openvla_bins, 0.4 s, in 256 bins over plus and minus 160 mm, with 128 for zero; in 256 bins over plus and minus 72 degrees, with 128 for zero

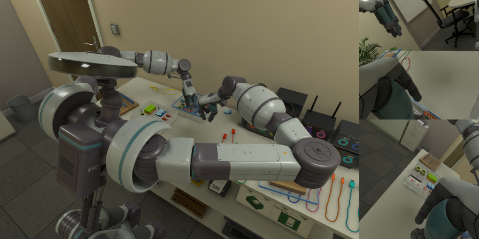R 144 -9 1137, 5 76 65, -82 -34 46, 2, tips 21 42 153, 24 74 155, 9 54 93. L 64 -85 1400, 8 84 54, -38 -47 80, 17, tips 22 -31 153, 23 -83 154, 9 -54 92. Base. Camera 943, -5 -76 -65

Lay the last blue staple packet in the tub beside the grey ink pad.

128 128 128 128 128 128 5 128 128 128 128 128 128 128 128 128 213 118 134 131 94 103 37 128 128 128 128 126 128 128 128 128 128 128 128
